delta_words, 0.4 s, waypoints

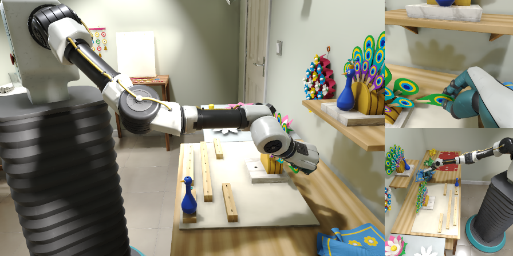R 298 403 735, 10 81 57, 99 -6 -9, 0, tips 15 40 124, 23 51 125, 6 52 125, -10 42 56, -22 42 51. Base. Camera 1332, -1 35 94, 100 4 0

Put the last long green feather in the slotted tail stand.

R down 13 away 30 tipaway 0 open 1t502515494i498492497m499493497r500500501l501500500 B500500500
